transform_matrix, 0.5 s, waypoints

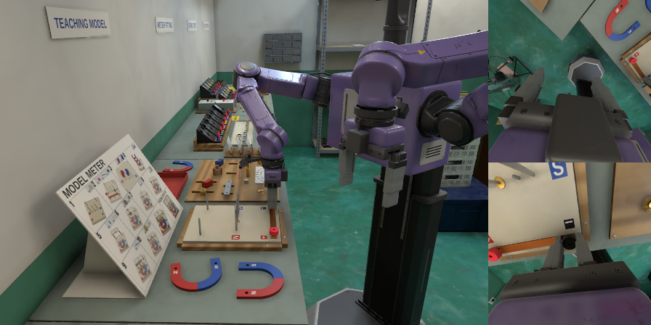R 380 -120 37, 0 0 -100, -53 -85 0, 26. L 464 315 277, 0 0 -100, 0 -100 0, 94. Base. Camera 947 730 558, -45 -82 -35, -87 49 -2
right matrix: 0.846 -0.533 0.000 0.380 -0.533 -0.846 0.003 -0.120 -0.002 -0.002 -1.000 0.037; gripper: 0.026
left matrix: 1.000 0.000 0.000 0.464 0.000 -1.000 0.000 0.315 0.000 0.000 -1.000 0.277; gripper: 0.094
base: 0.000 0.000 0.000

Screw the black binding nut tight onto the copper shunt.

right matrix: -0.158 -0.987 0.002 0.381 -0.987 0.158 0.001 -0.120 -0.002 -0.002 -1.000 0.037; gripper: 0.000
left matrix: 1.000 0.000 0.001 0.464 0.000 -1.000 0.000 0.315 0.001 0.000 -1.000 0.277
base: 0.000 0.000 0.001
